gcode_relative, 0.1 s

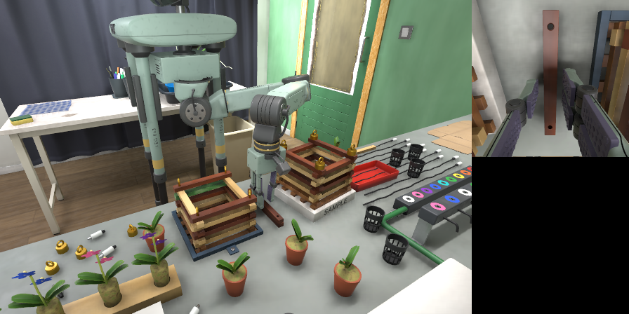R 613 43 43, 0 0 -100, -1 -100 0, 28. Base. Camera 1097 -297 471, -79 41 -46, 47 88 -1

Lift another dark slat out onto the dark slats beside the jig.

G91 G1 X-0.4 Y-1.7 Z23.5 A0.0 B0.0 C-3.4 S28.2
